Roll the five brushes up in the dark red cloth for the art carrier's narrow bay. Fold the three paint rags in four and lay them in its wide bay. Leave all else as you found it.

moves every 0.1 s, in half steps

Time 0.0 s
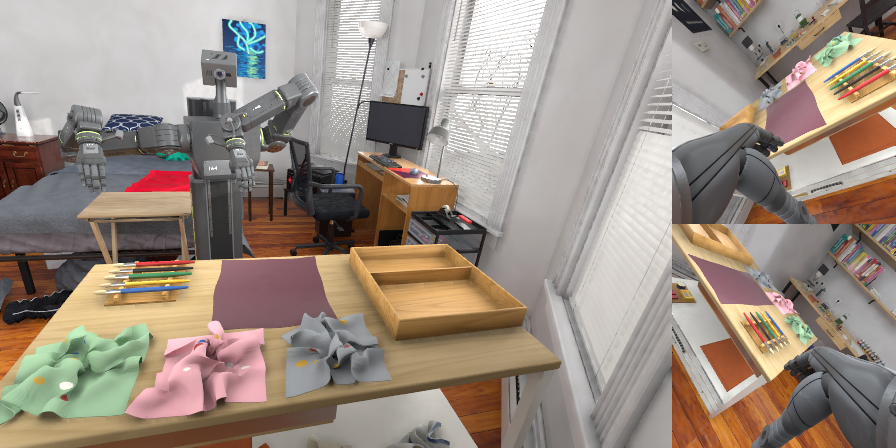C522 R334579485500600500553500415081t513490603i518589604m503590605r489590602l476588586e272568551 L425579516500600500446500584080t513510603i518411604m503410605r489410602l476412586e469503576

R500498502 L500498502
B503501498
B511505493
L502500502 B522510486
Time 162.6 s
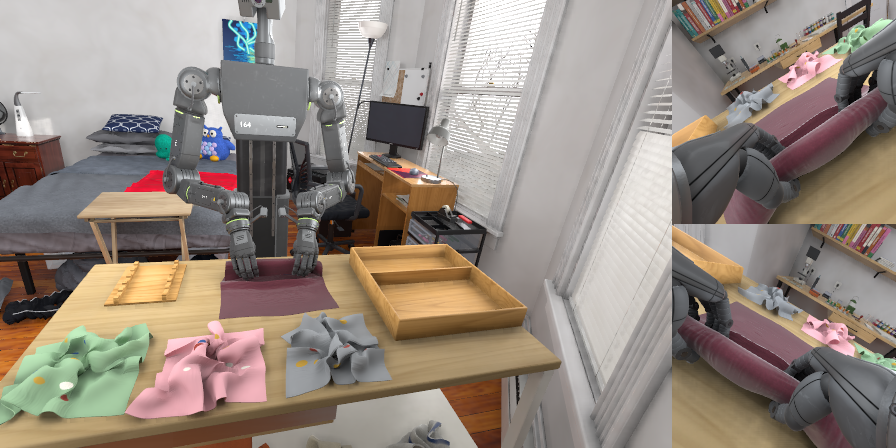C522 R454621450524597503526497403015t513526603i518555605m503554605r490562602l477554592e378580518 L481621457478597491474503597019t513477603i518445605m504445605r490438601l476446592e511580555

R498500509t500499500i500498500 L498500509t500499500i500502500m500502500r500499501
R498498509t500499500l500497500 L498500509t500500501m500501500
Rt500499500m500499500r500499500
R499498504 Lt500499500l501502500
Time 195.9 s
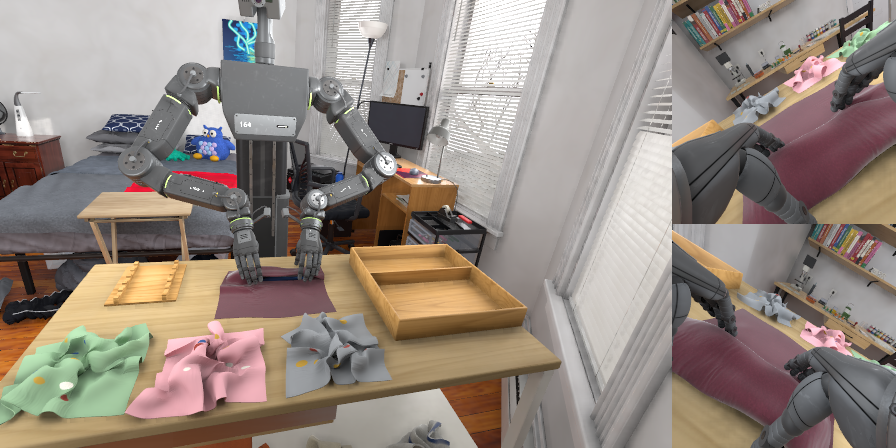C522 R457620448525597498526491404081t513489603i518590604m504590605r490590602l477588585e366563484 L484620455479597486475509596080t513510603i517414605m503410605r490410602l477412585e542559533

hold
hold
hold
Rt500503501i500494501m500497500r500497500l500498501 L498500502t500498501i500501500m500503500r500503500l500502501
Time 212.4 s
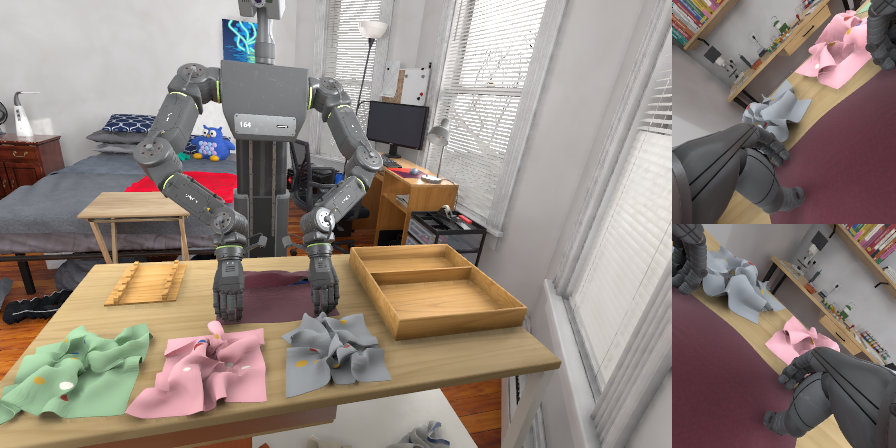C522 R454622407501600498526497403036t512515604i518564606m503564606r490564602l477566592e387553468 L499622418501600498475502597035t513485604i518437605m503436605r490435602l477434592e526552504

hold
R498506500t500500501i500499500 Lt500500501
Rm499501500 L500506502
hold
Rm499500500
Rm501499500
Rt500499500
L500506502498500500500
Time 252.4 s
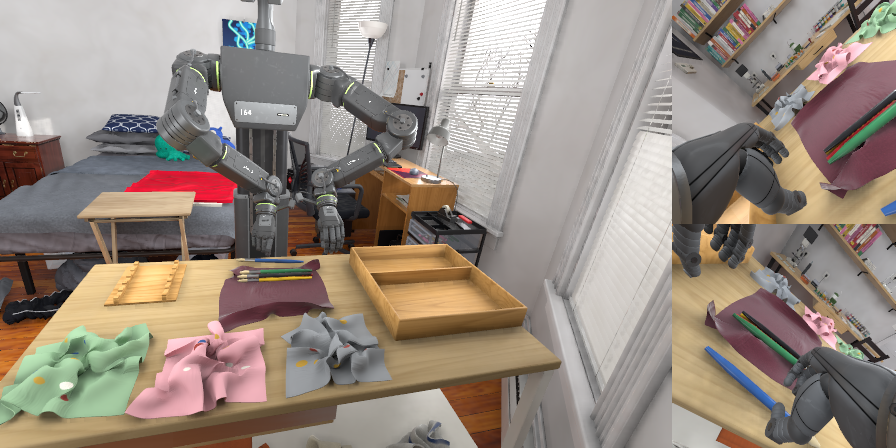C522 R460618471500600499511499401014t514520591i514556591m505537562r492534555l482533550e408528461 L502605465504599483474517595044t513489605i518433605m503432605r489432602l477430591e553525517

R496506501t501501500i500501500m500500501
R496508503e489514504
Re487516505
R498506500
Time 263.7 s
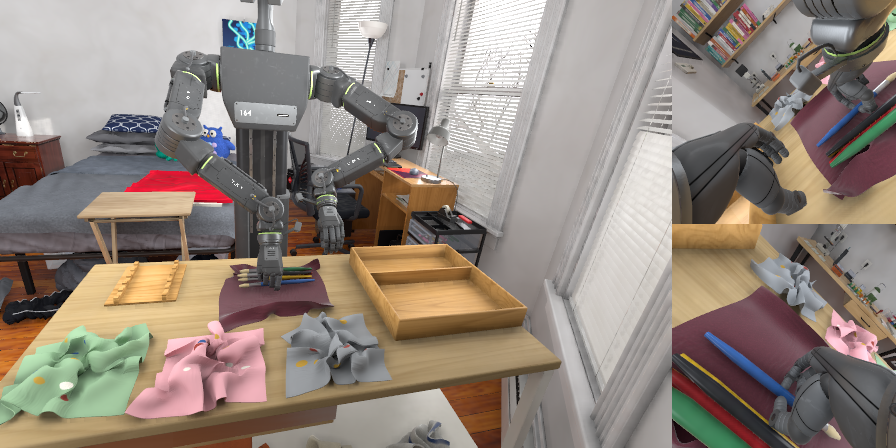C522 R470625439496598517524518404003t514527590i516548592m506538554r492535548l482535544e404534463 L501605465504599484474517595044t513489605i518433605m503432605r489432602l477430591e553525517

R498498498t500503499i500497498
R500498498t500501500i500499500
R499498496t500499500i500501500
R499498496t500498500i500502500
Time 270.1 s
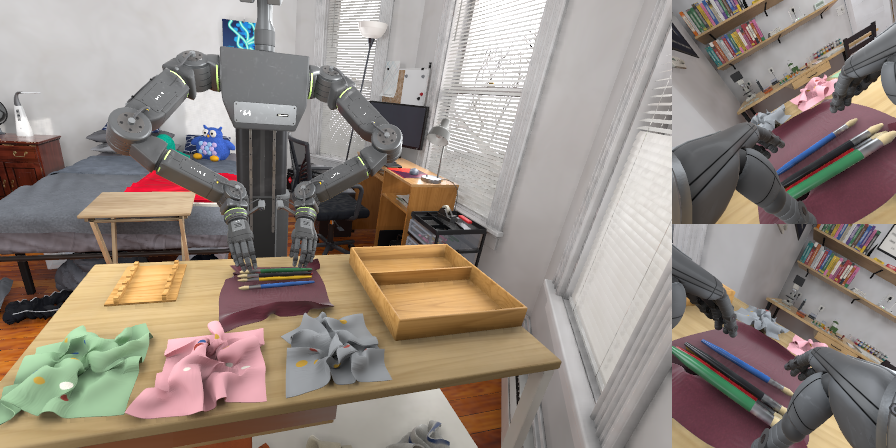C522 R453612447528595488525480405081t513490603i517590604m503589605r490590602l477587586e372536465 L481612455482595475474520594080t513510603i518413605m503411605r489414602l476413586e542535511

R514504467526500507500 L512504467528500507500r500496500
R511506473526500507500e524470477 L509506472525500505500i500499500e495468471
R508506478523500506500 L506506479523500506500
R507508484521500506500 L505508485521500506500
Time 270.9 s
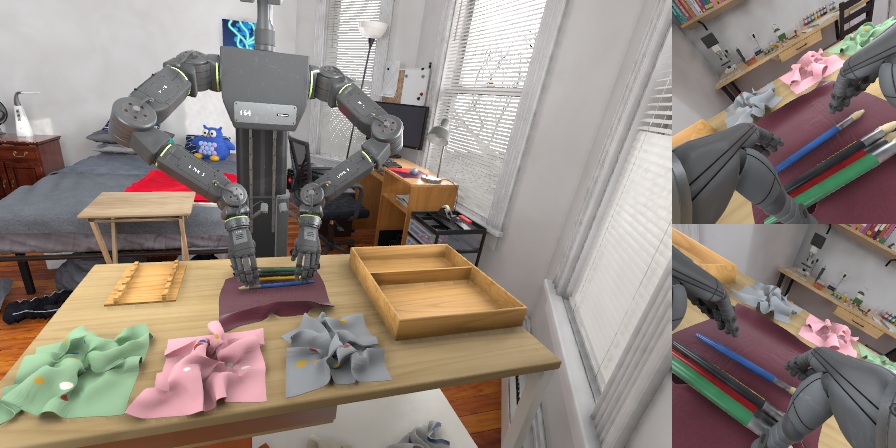C522 R456616442522597512526507404081t513490603i517590604m503589605r490590602l477587586e378529460 L483616449475597499474494596080t513511603i518411604m503410605r489410602l476412586e541528504

R500516498513500504500 L502516498513500504500
R500514500509500502500 L500514502
R498512502 L501512504506500501500
R499508504504500501500 L497510507
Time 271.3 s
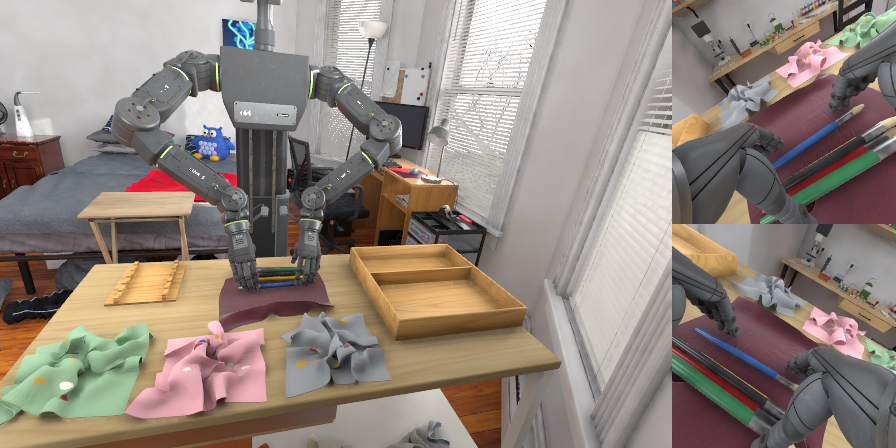C522 R456618442520596517526512404081t513490603i517590604m503589605r490590602l477587586e380529460 L483618449474596504474489596080t513511603i518411604m503410605r489410602l476412586e539528503

R499506504 L498508509
R498504509 L496504513502500500500
R496502513 L497500515
R495500519 L495498517
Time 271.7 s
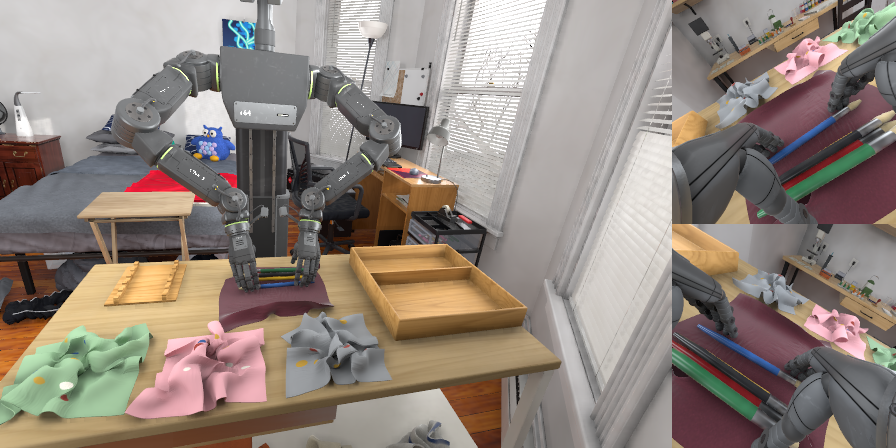C522 R456619443520596519526513404081t513490603i517590604m503589605r490590602l477587586e380529460 L482619451474596505474488596080t513511603i518411604m503410605r489410602l476412586e539529503

R494498521 L495498519
R494498523e496500501 L493498520e502498502
R493498526e496500501 L495498519e502498502
R494498521 L497500515e502498500
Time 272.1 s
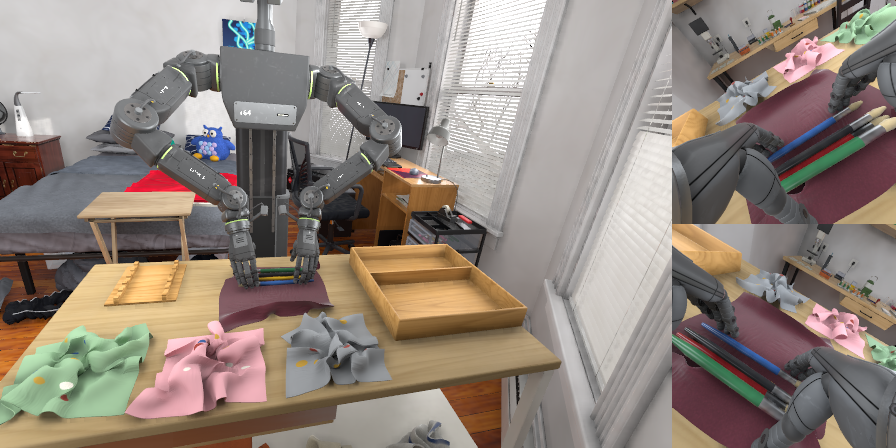C522 R455619447520596518526513404081t513490603i517590604m503589605r490590602l477587586e378530460 L481619454474596505474488596080t513511603i518411604m503410605r489410602l476412586e540529504

R495500517 L498500513
L498500509
hold
hold
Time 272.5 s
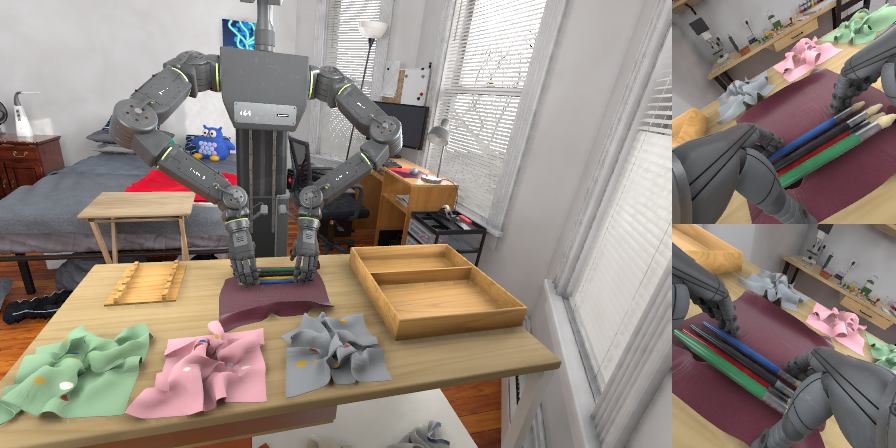C522 R454619448520596518526513404081t513490603i517590604m503589605r490590602l477587586e378530461 L481619455474596505474488596080t513511603i518411604m503410605r489410602l476412586e540529504

R498498502
hold
hold
hold
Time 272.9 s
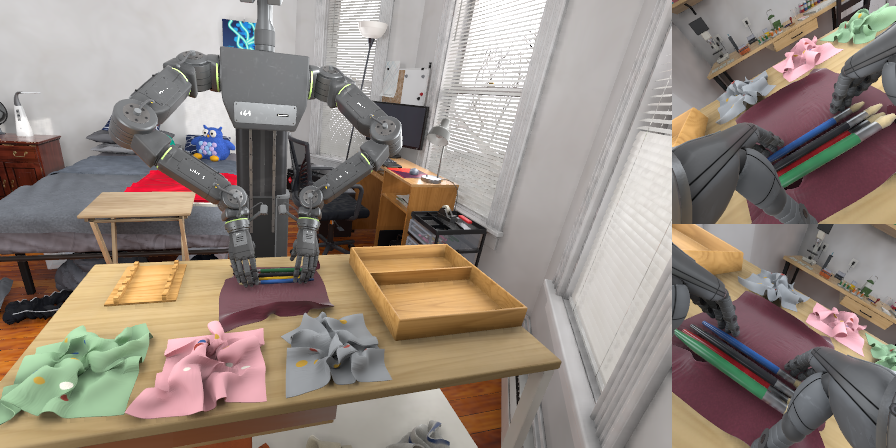C522 R454619448520596518526513404081t513490603i517590604m503589605r490590602l477587586e378530461 L481619455474596505474487596080t513511603i518411604m503410605r489410602l476412586e540529504

hold
hold
hold
hold
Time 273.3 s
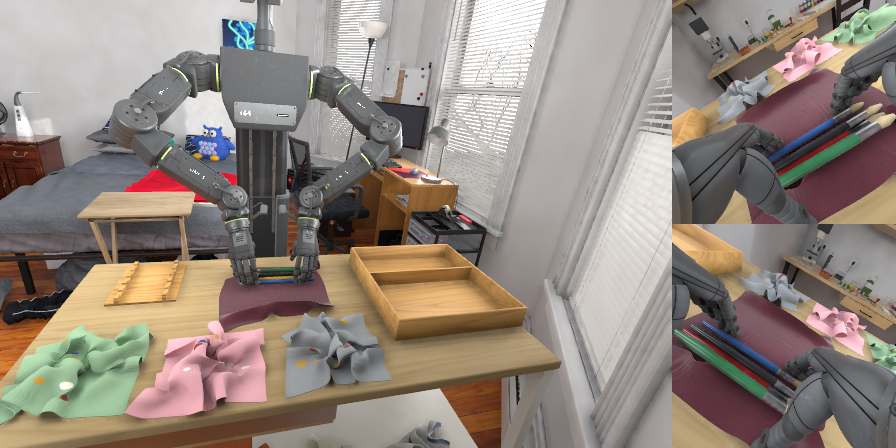C522 R454619448520596518526513404081t513490603i517590604m503589605r490590602l477587586e378530461 L481619455474596505474487596080t513511603i518411604m503410605r489410602l476412586e540529504

hold
hold
hold
hold
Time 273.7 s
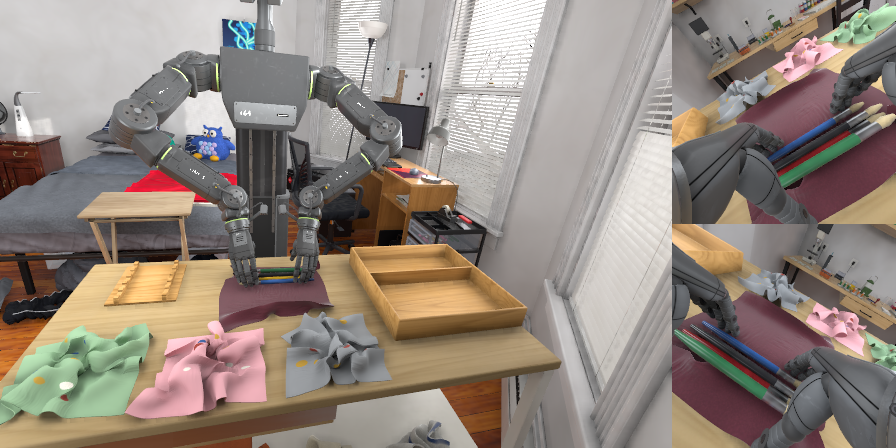C522 R454619448520596518526513404081t513490603i517590604m503589605r490590602l477587586e378530461 L481619455474596505474487596080t513511603i518411604m503410605r489410602l476412586e540529504

hold
hold
hold
hold
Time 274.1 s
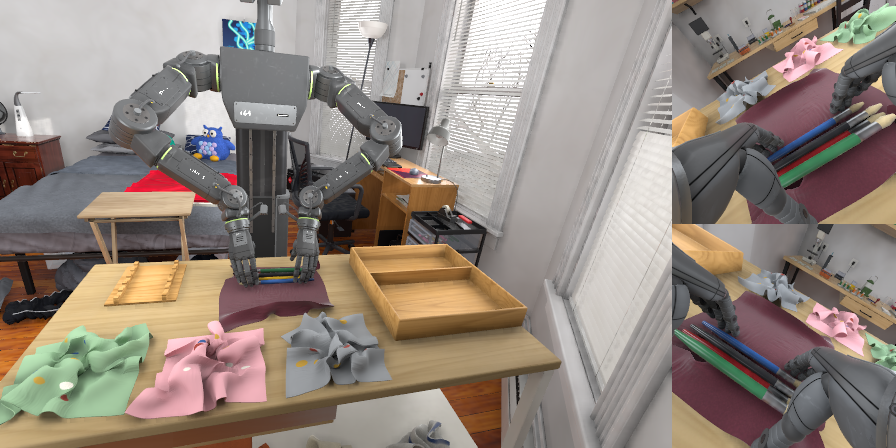C522 R454619448520596518526513404081t513490603i517590604m503589605r490590602l477587586e378530461 L481619455474596505474487596080t513511603i518411604m503410605r489410602l476412586e540529504

R499492504489500498500t500505501i500498500m500497500r500498500l500498501 L499492504489500498500t499494501i500502500m500503500r500502500l500501500
R499486504477500494500t500513501i500493501m500492500r500492500l500494503 L499486506477500494500t499487501i500507501m500509500r500508500l500505503
R497480507466500492500t500517501i500488501m500487500r500488500l500490505 L498480511466500492500t500484501i500512501m500513501r500512500l500508504
R498480509461500489500t500515501i500486501m500487501r500488500l500489504 L496478513462500491500t500486500i500514500m500513500r500512500
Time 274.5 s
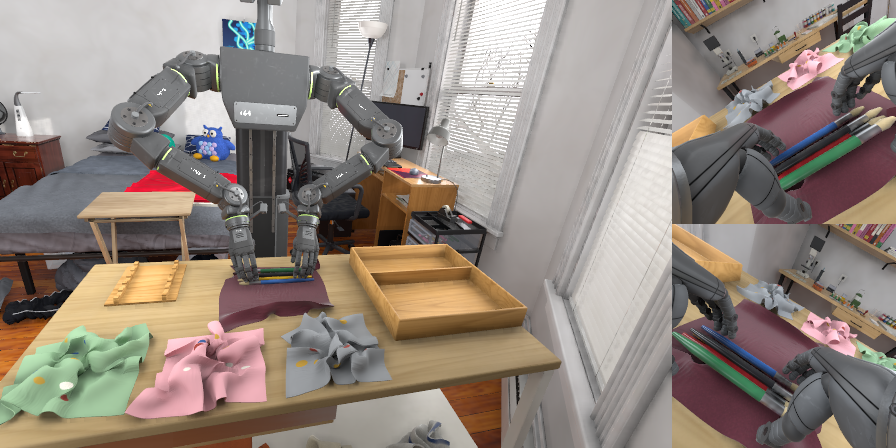C522 R454617448523597506526500403063t513504604i517580605m503579605r490580602l477578591e376532462 L481617455477597494474500596063t513497604i518421606m503421605r489420602l476418589e541531507

R498482509468500490500t500514500i500487500m500487500r500488500l500488502e487522517 L496482511466500492500t500487500i500512500m500512500r500512500l500507503
R499488506474500493500t500513500i500489500m500488500r500488500l500489501 L498488509475500495500t500487500i500511500m500512500r500512500l500508502
R499494506483500495500t500512500i500489500m500488500r500488500l500490500 L498494509481500497500t500487500i500512500m500512500r500512500l500512502
R499498508487500496500t500510500i500488500m500488500r500488500l500490500 L498498509487500496500t500488500i500512500m500512500r500512500l500514501
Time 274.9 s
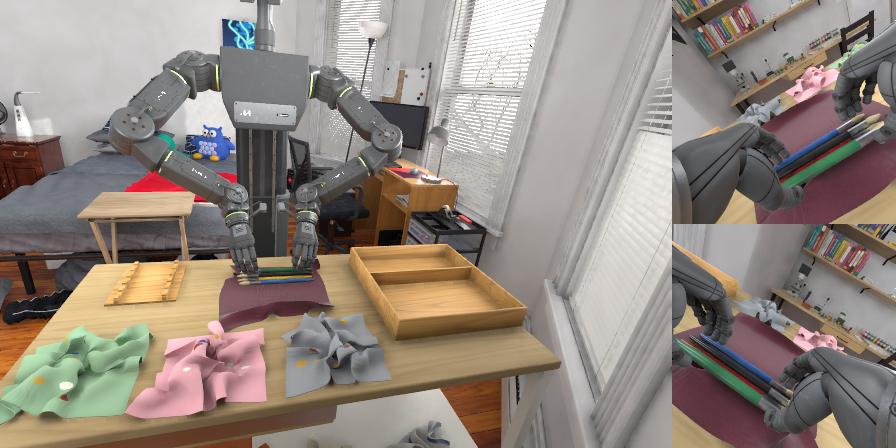C522 R454615449527596493526485404033t513519605i517564606m503564605r490565602l477564592e374535464 L481615456480596480474515595033t513482604i518436605m503436605r489435602l476430592e542535511

R498500511489500496500t500509500i500488500m500488500r500488500l500490500 L496498511489500496500t500491500i500512500m500512500r500512500l500512500e497508505
R496498513489500496500t500499500i500498500m500499500r500493500l500496499 L496498513489500496500t501500500i500503500m500503500r500507500l500509500e496506503
R496498513489500498500t500505498i500497499m500499499r500493500l500496499 L496498513489500498500t501491497i500506498m500503499r500507500l501508500
R496498513491500498500t500503500i500495500m500496500r500497500 L496500513492500499500t500501500i500503500m500502500r500502500l501502500
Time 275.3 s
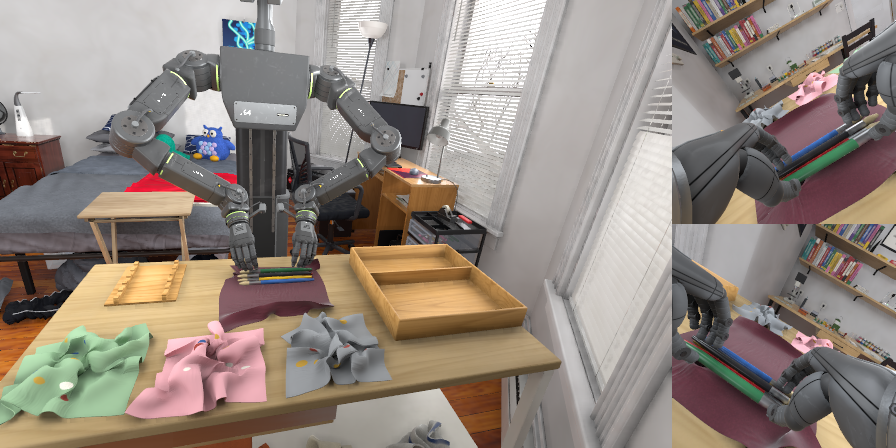C522 R453615450528595487525479405020t513524604i517557605m503558605r490555602l477556591e373537466 L480615458482595474474521594017t513474603i518445604m503443605r489445602l477443592e542536512

R496500513494500499500t500502500i500497500m500498500r500497500l500498500 L496500513494500499500t499498500i500504500m500504500r500503500l500504500
R496500513494500499500t500504499i500497499m500498499 L498500513494500499500m500504501
R496500513494500499500t500501500i500498500m500497500 L498500513493500497500t501492498i500504499m500502499
R496500513t500502500i500498500m500498500 L498500511t503477492i499512496m500506498
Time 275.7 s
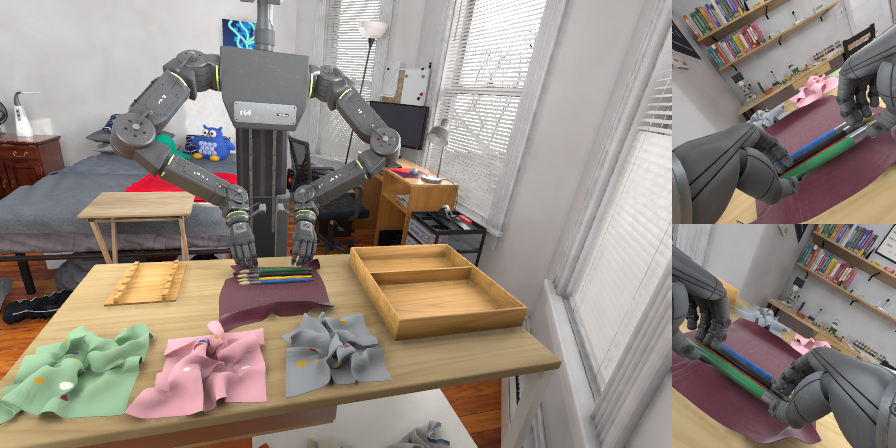C522 R453615452529594484525476406013t513527604i517553605m503554605r490553602l477555591e372539467 L480615459483594471474525594009t513470603i518450605m503447605r489447602l476446592e542538513

R496500513496500499500t500498501i500500501m500500501 L496500511496500499500t500501500i500499500m500501500
R496500511496500499500t500501500i500499500m500499500 L496500511496500499500t500495498i500503499m500504499
R496500511495500497500t500506499i500497499m500498500 L496500511496500499500t499511504i500495502m500498501
R498500511495500497500t500499500i500499500m500499500 L498500513496500499500
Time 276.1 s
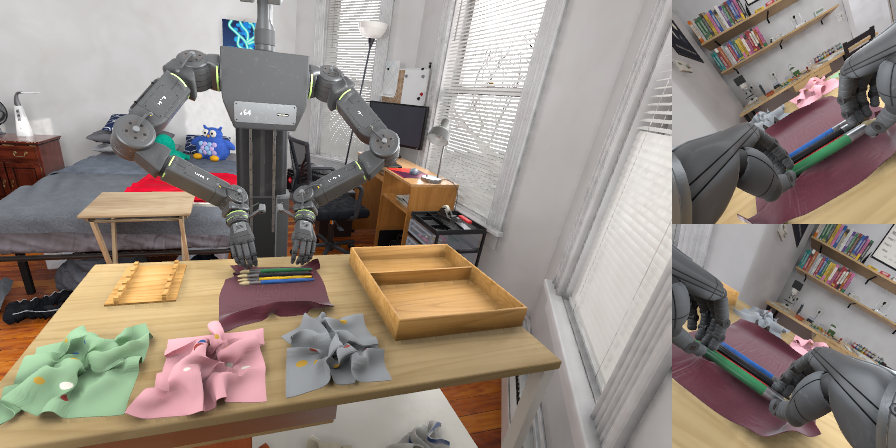C522 R453615453530594481525474407009t513530604i517551605m503552605r490553602l477555591e372540468 L480615461484593468475527593005t513468603i517451605m503450604r489447602l476446592e541539514

R498502513496500499500 L498502513496500499500
R496504513496500499500t500497501 L498504513496500499500
R496506513i500501500 L496504511496500499500
R496506511496500499500 L496504509
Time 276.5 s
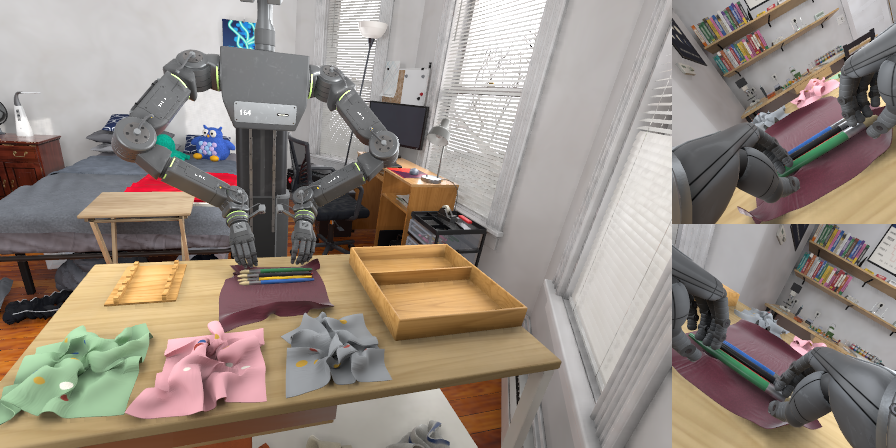C522 R452616455531593480525471407013t513527605i517552605m503552605r490553602l477555591e372541469 L479616462484593466475529592012t513473605i517448605m503448605r489447602l476446592e541540515

R498506509 L498506509
L498506509498500500500
R499506506 L499506506
R499506506e508502499 L499506504498500500500
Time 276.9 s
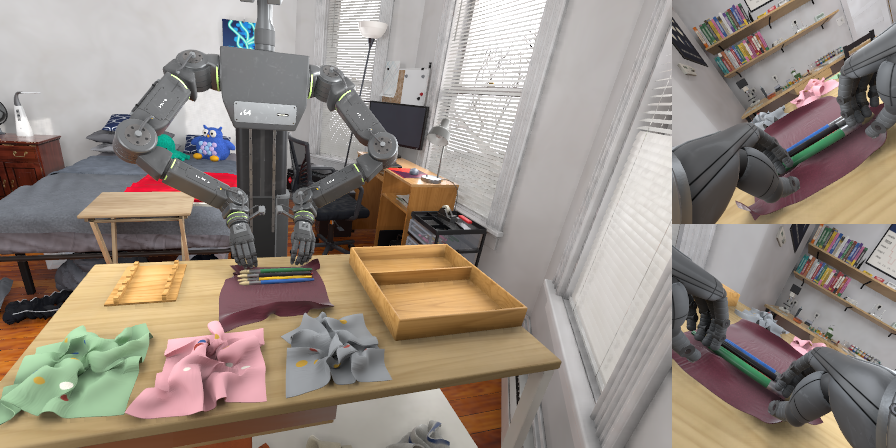C522 R452617456531593478525470408013t513527605i517552605m503552605r490553602l477555591e372542470 L479617463484593466475530592012t513473605i517448605m503448605r489447602l476446592e541541516

R499508504 L498508502
R498508502 L498510502
R500510500 L500510500
R500512500 L500510500
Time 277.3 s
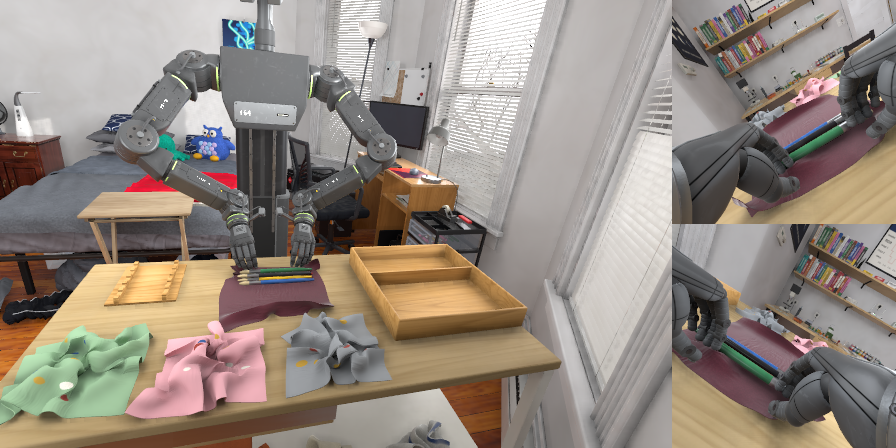C522 R452619456531593478525470408013t513527605i517552605m503552605r490553602l477555591e373543470 L479619463484592465475530592012t513473605i517448605m503448605r489447602l476446592e540542516

R500510502 L500510500
R498508502 L500508502
hold
L500502502
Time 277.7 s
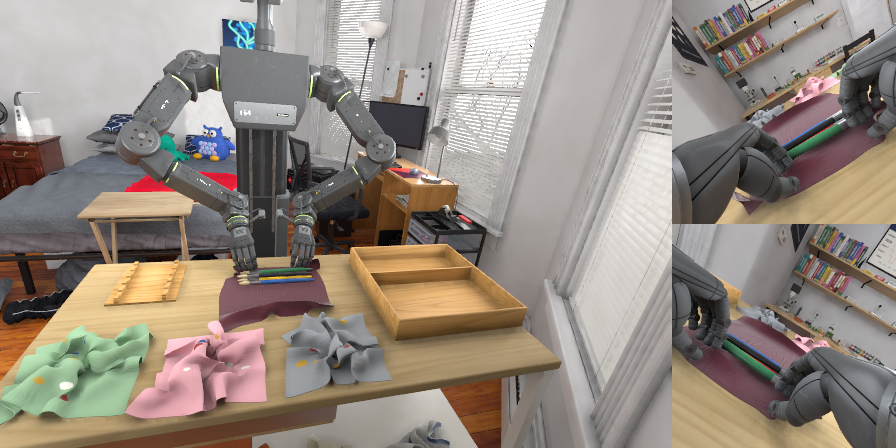C522 R452620456531593478525470408013t513527605i517552605m503552605r490553602l477555591e373544471 L479620463484592465475530592012t513473605i517448605m503448605r489447602l476446592e539543516

R500500500 Le497498493
hold
hold
hold
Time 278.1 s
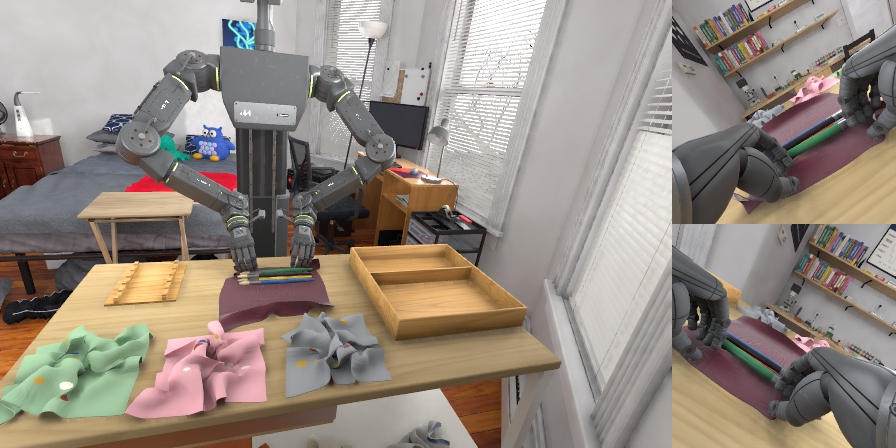C522 R452621456531593478525470408013t513527605i517552605m503552605r490553602l477555591e373544471 L479620463484592465475530592012t513473605i517448605m503448605r489447602l476446592e539543516

hold
hold
R498500502498500500500 L498498502498500498500
R499500504489500498500 L498500502489500496500
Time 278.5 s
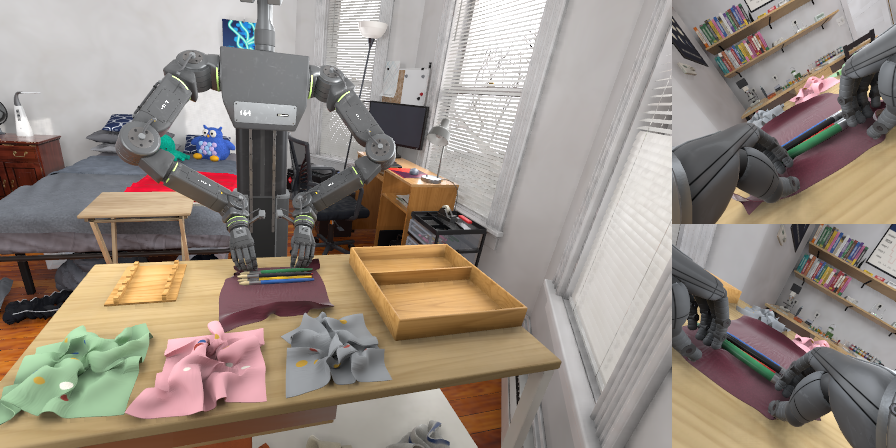C522 R452621456531593478525470408013t513527605i517552605m503552605r490553602l477555591e373544471 L479620463484592465475531592012t513473605i517448605m503448605r489447602l476446592e539543516

R499500506481500495500 L497500505481500495500
R499500506474500493500 L497502507474500493500
R499502508472500493500 L498502509472500493500
R499502504479500494500
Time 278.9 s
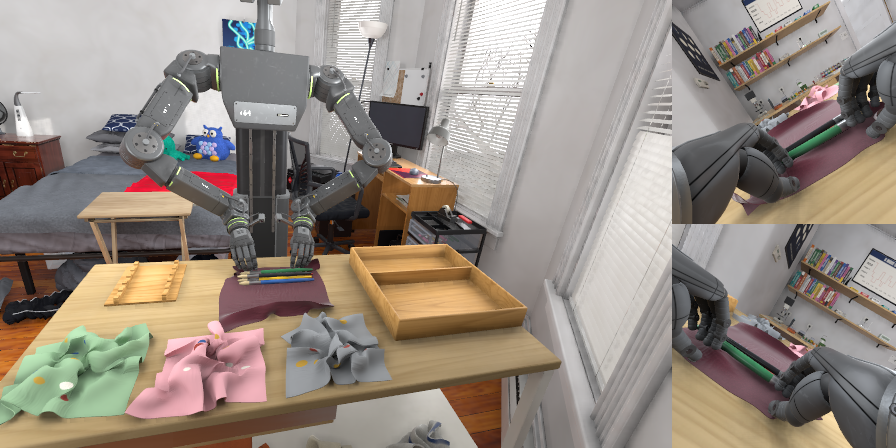C522 R452621456534588466523457413012t513527605i517552605m503552605r490553602l477555591e374547473 L479620464488587453476544587012t513473605i517448605m503448605r489447602l476446592e537546518

hold
Rt500499500 L500502500496500499500
L500502500
hold
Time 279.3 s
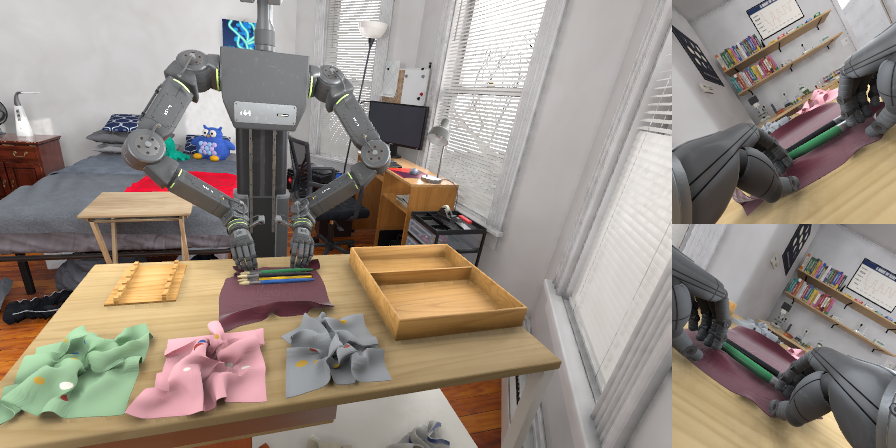C522 R452621456535586463523454414012t513528604i517552605m503552605r490553602l477555591e374548474 L479621463489586450477547585012t513473604i517448605m503448605r489447602l476446592e536548518

R500500502t499498500
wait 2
Rt499491500i500506500m500506500r500505500l500505500 Lt499507500i500495500m500495500r500495500l500495500
Rt499483500i500511500m500511500r500510500l500511500 L498500500502500500500t499515500i500489500m500489500r500490500l500491500
R498502502507500503500t500475500i500516500m500515500r500512500l500513500 L498500502507500503500t499523499i500485500m500485500r500485500l500487500
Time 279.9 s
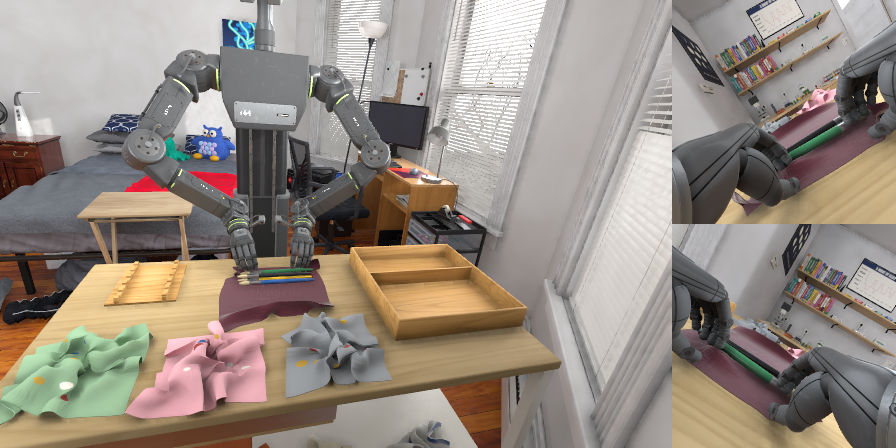C522 R452620456535586463523454414024t513523603i517560605m503560605r490560602l477562592e374548474 L479620463489586450477546585022t513476604i517441606m503441605r489440602l476439592e536548518

R499502504515500503500t500468499i500517500m500517500r500515500l500517500 L499502504515500505500t499530498i500483500m500483500r500488500l500485500
R497504507521500506500t500462497i500517500m500518500r500516501l500516498 L499502506521500506500t499537497i500482500m500482500r500483500l500483497
R498504509523500506500t499458494i500514500m500515500r500516500l500513497 L498504509523500506500t499539495i500485500m500485500r500484500l501486496
R498508511521500506500t499459492r500511499l500507497 L498508509521500504500t499538494
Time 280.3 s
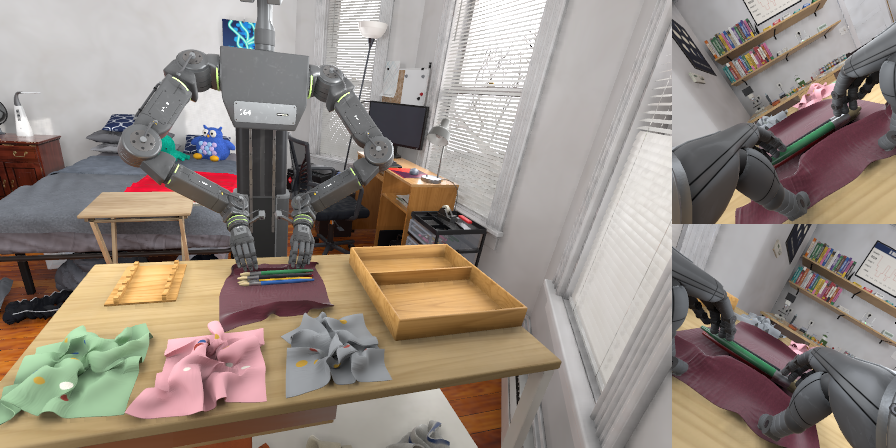C522 R452619457533590472524464410061t517507605i517581606m503581605r490579603l477580590e373546473 L479619464486590460475536590062t516494604i517420606m503420605r489420603l477421590e538545518

R498510511520500507500t498461490 L498510511517500505500t498535492l500495498
R496512513515500505500t495464487r500503500 L498512513515502503500t495532490
R496510513511500504500t492471488r500501500 L496510513513502502500t492528489r500499500
R496504511509500502500t493485492 L496506513510502500500t490518491
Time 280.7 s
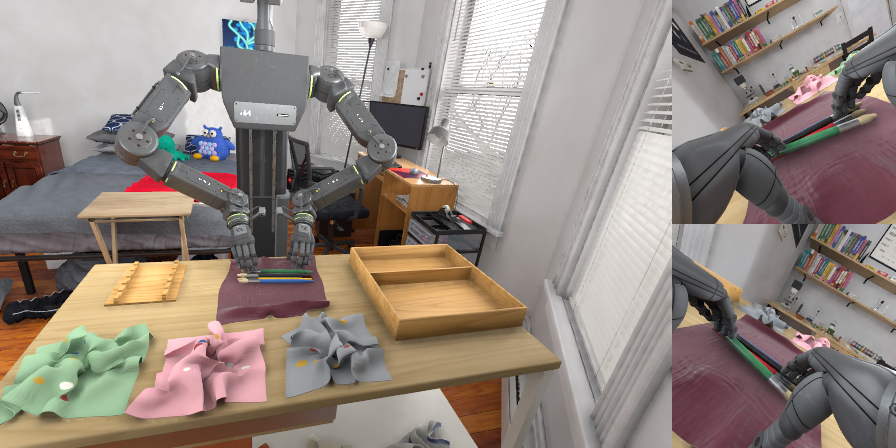C522 R451620459530594482524474407081t517480600i517582606m503583605r490583602l477582589e371544472 L478620466483594469475526593080t517518601i517418606m503418605r489417602l477417589e540543517

R496500511507498503500t491491495 L496502513508500501500t490510494
R496500509507498503500t491496497 L498500511506500501500t491506496
R498500509507500503500t492499499 L498500511506500501500t494500499
R498502509506500501500t494502500 L498500509506500501500t497495502
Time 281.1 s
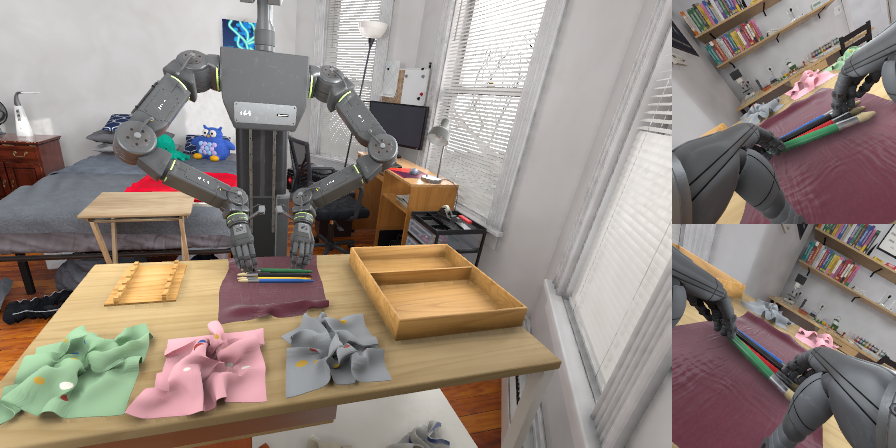C522 R451620460529595486525479406081t510480599i517582606m503583605r490583602l477582589e371544471 L478620467483595473475522594080t508522598i517418606m503418605r489417602l477417589e541543517

R498502509504500501500t497506502 L498502509506500501500t499491503
R498502509504500501500t499508502 L497502507505500503500t501489504
R498502509504500501500t501510502 L497502507504500501500t502487503
R498502509504500501500t501511502 L498502509504500501500t502489502
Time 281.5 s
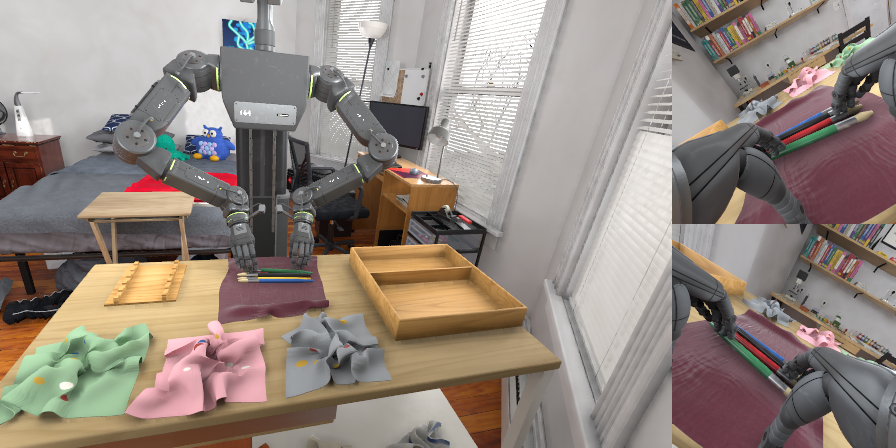C522 R450620461528595489525481405081t509488601i517582606m504583605r490583602l477582589e370543471 L478620469482595476474519595080t509511601i517418606m503418605r489417602l477417589e541542517

R499502508504500501500t501510501 L498502509504500501500t502494501
R498502509504500501500t501506502 L498500509504500501500t502499500
R498504509506500501500t502503502 L498500509504500501500
R498504509t501501502m500498500 L495500507t501500501
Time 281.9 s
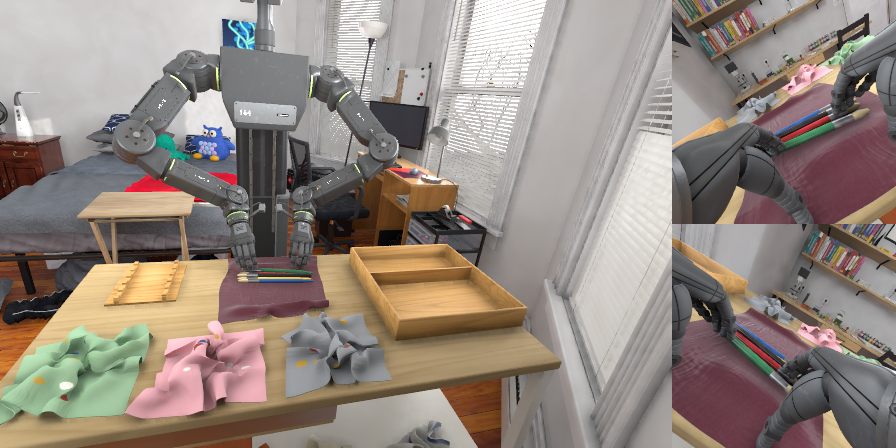C522 R450620463527596491525484405074t510496605i517582606m504583605r490584602l477582589e370543471 L477621470481596479474516595077t512508602i517418606m503418605r489417602l477417589e541542517

R498502509504500501500 L495502507502500502500t501498503
Rt503500499m499500500r499499501 L497502507502500502500t501497501
R499502506t503500500m500501500r499498501 Lt501495500
R501502504502500500500t503500500
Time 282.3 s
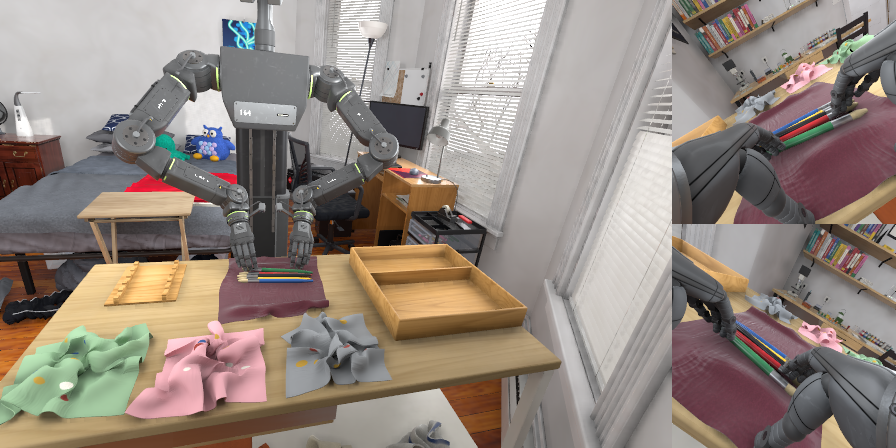C522 R450620463527596492525485404074t513496604i517582606m503583605r490585602l477582589e370543471 L477621471480596480474514595075t512506604i517418606m503418605r489417602l477417589e542542518

Rt501500500r499496501 Lt501496500
Lt501496501
Rr499495501
hold
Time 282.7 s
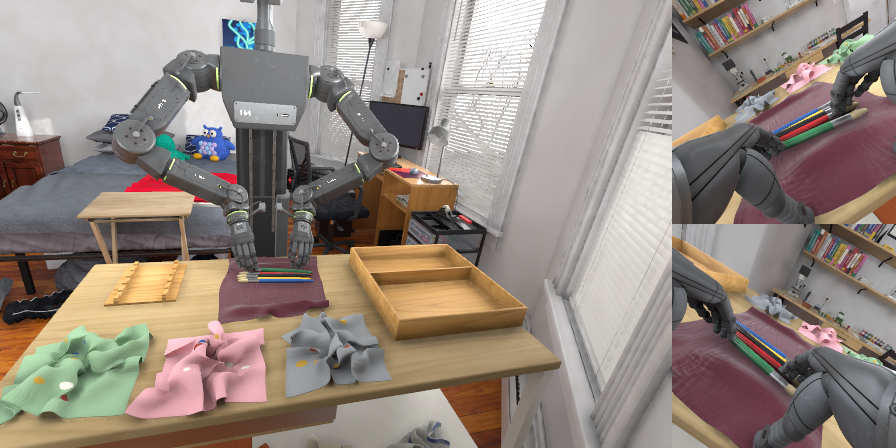C522 R450620463527596492525485404074t513496604i517582606m504583605r490585602l477582589e370543471 L477621471480596480474514596073t513504604i517418606m503418605r489417602l477417589e542542518

Rr499495501
R498504502r499495501
R498502502t499506501i500497500m500496500r500494501l500496502 L498500500t500493500i500503500m500504500r500503500l500503501
R498496502t499512501i500491500m500490500r500490500l500491503 L500494500500500498500t500488500i500508500m500510500r500509500l500508503
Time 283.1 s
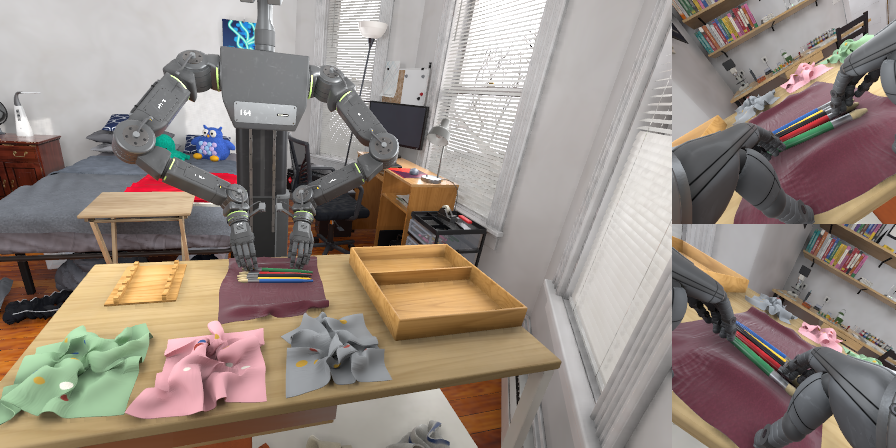C522 R450620463527596492525485404069t513499604i517580606m504581605r490583602l477580590e370543471 L477621471480596480474514596068t513501604i517420606m503420605r489419602l477419589e542542518

R498488502502500502500t500514500i500489500m500488500r500487500l500489502 L500486500t499486500i500510499m500512500r500511500l500509503
R496480501505500503500t500511500i500489500m500488500r499488500l500489501 L502478500499500496500t499487500i500510499m500512500r500511500l500510502
R496476501503500506500t500510500i500489500m500488500r500488500l500490500 L502474502501500496500t500488500i500511500m500512500r500511500l500512501
R494478503504500509500t500501500m500493500r500492500l500498500 L505478507504500491500t500495500i500511500m500505500r500511500l500510500
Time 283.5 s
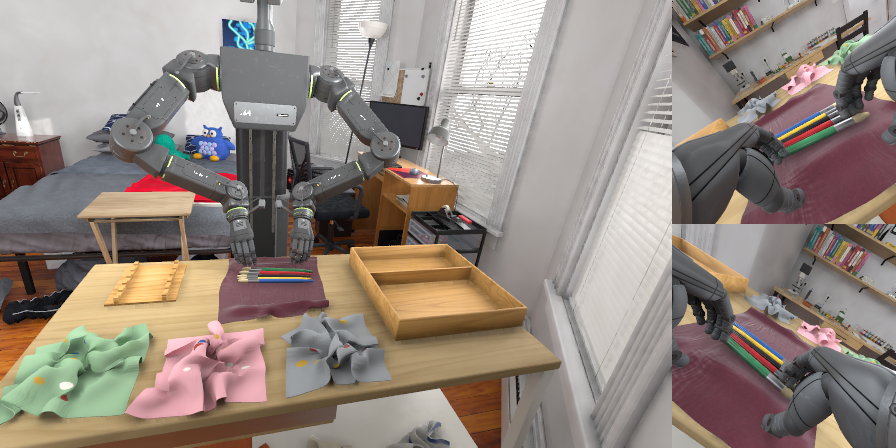C522 R449617463525597493525487404040t513513605i517566606m504565605r490567602l477566592e369542471 L477618471482597481474514596037t513485604i517434605m503435605r489433602l477434592e542541517

R491484504505500513500t500504500i500499500m500500499r500494500l500498500 L508482511508500488500t500497500i500505500m500505500r500505500l500503500
R487488506508502519500t500501500i500497500m500498500r500498500l500497500 L513488516514498485500t500501500i501500500m500501500r500504500l500502500
R483492509509502525500t500504500i500496500m500496500r500497500 L517490517519498482500t501489498i500504499m500504499
R484492513509502529500t500504500l500498500e523484481 L518492519523498480500t500499500i500502500m500502500e498480478
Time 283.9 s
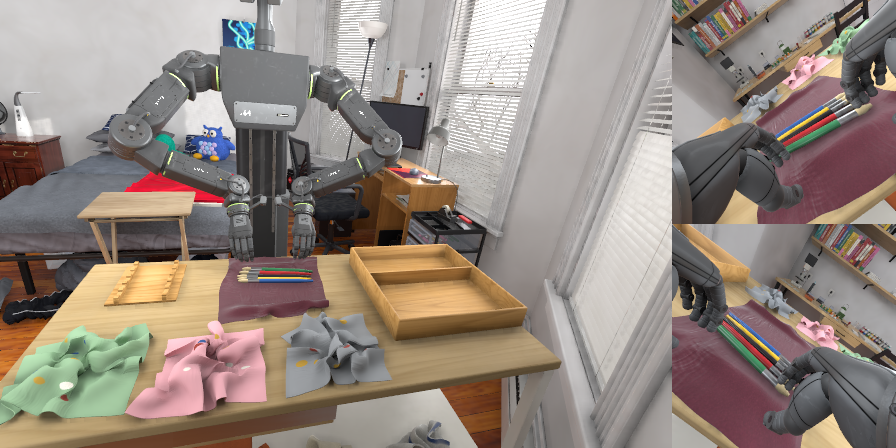C522 R447616464514599497526494404034t513515605i517562606m504562605r490563602l477563592e370540469 L480616473490599488474509596028t513480604i517439605m503439605r489439602l477437592e543539516

R483494515509500529500t500506499i500497499m499500500 L516494521525498481500t500492499i500505500m500503500e498480476
R486496515511500526500t500501500i500500499m499500500 L514494520523500483500t499503501i500499501m500500501l500499500
R488498512514500520500t499500500 L510498519522500490500i500499500l500500499
R492500512515500514500t500499500i500501500m500499500 L503500514517500495500t500504501i500499500m500499500
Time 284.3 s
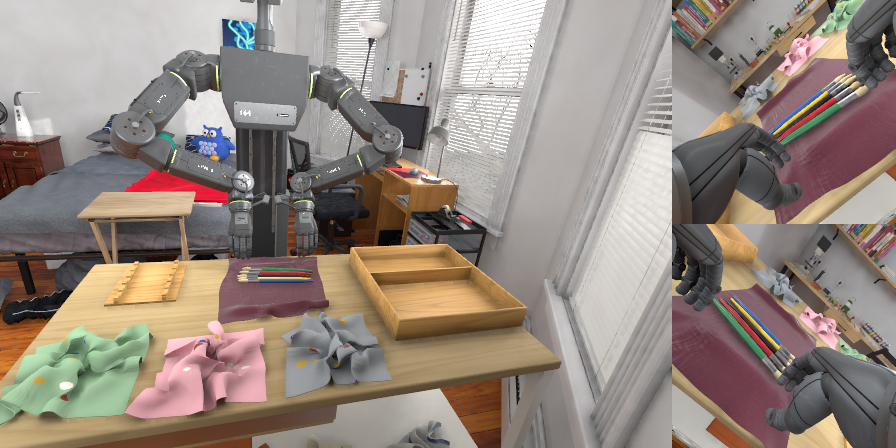C522 R444615467500600504526503403030t512518605i517561605m503561605r490561602l477563592e373538466 L482615476499600502475498597028t512481604i517439605m503439606r489439602l477437592e543536513

R496504509514500508500 L500506512516500499500
R498510509513500504500 L498510509513500502500
R497516507511500504500 L498514509513500504500
R499518506511500502500 L497518507511500504500
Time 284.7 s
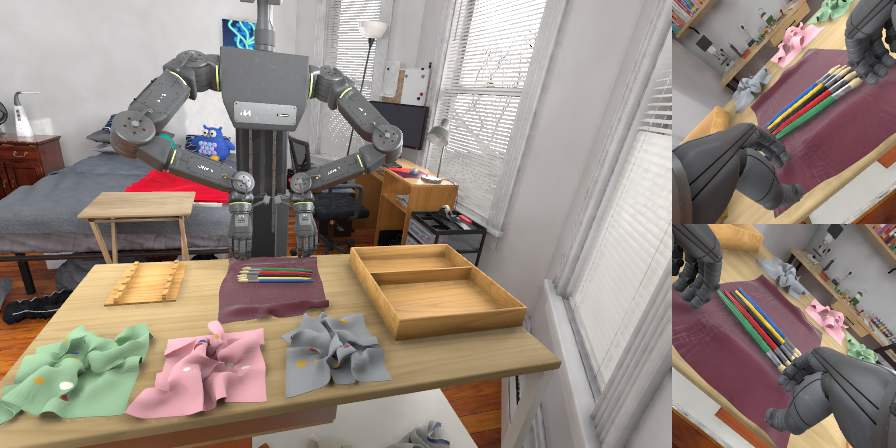C522 R444617468497599511526511404030t513518604i517561605m503561605r490561602l477563592e373537466 L482617478498600509475490596030t513482605i517439605m503439605r489439602l477437591e543536512

R497520507511500502500 L499520504511500504500
R499520506509500502500 L501520504509500502500
R497518507 L500516502506500501500
R499512504504500501500 L500512502
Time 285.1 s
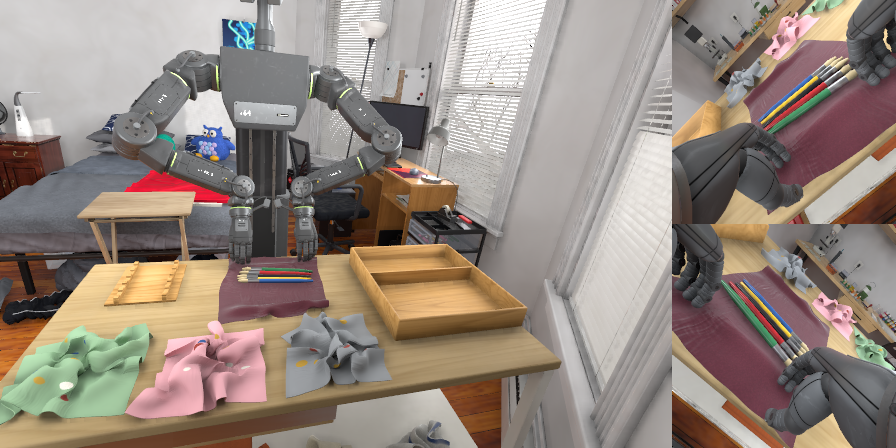C522 R443620469496599515525516405030t513518604i517561605m503561605r490561602l477563592e374538466 L482620478497599514475485596030t513482605i517439605m503439605r489439602l477437591e542536512

hold
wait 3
R500500502
R500502502 L500502502
R500504502
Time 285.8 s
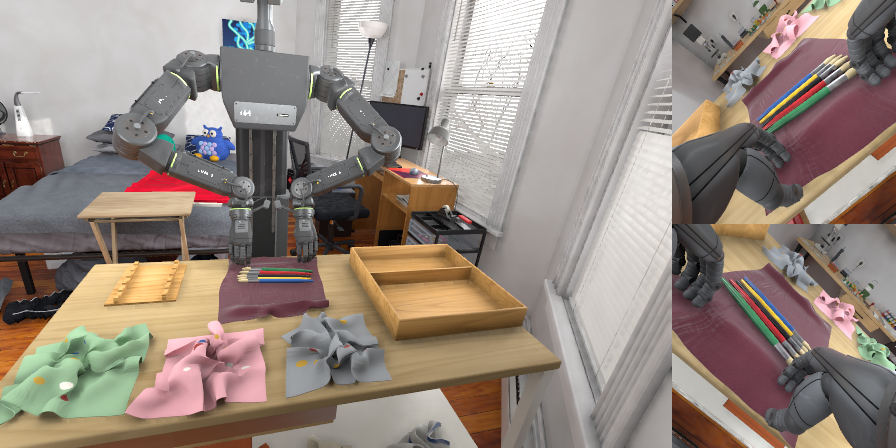C522 R443621469496599516525517405030t513518604i517561605m503561605r490561602l477563592e374539467 L482621478497599514475485596030t513482605i517439605m503439605r489439602l477437591e542537512

R498506502
hold
Ri500500501m501500500
R497502505 L499500504
R498502509i501500501 L497500507
